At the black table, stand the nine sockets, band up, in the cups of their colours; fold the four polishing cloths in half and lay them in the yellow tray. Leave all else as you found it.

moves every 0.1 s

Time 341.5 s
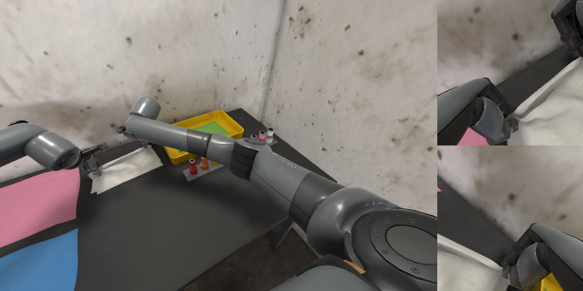C542 R421620382496600496438500579000t515535622i523545623m506546624r487548621e519578322 L392621348504600503562500421000t516464622i524449625m506446624r487452621e377548245

R497506506 L498502503
R498503503
R500501501500500501500 L500500501
hold
hold
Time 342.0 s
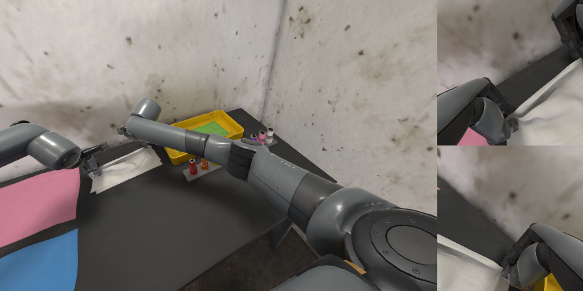C542 R420621383495600497438500578000t515535622i523545623m506546624r487548621e517578321 L391621349504600503562500422000t516464622i524449625m506446624r487452621e377549246

hold
Rt505527488m500492495 Lt505471487i498523489
Rt504518493i499493496m500500497r499506501 Lt503480493i499513494m500503498r499494501
Rt502499500i501513502m500512501r499513501 Lt502500499i501492500m500490500r499486501
Rt502486502i502523502m500523502r498523501 Lt501514501i502481500m500482500r498475502
Rt502482502i502526501m500524501r498518500 Lt501518502i502480500m500483500r498481500
Ri502519500r499509499 Li502483499r499490499
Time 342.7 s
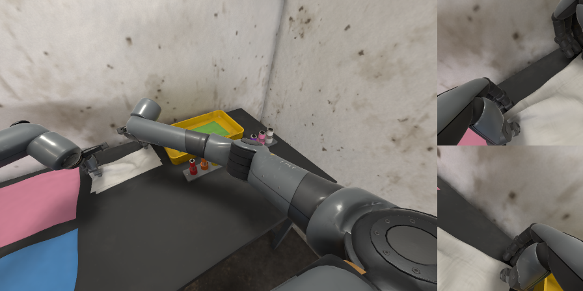C542 R420621383495600497438500578023t517526623i525565625m506566625r486568622e517578321 L391621349504600503562500422024t517473623i525434625m506431624r485431622e377549246

Rt500494500i501509499m500507499r499506499 Lt500507500i501493499r500496499
Ri500502500 Lm500499500
Rr500503500
hold
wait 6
R500499500 L500499500
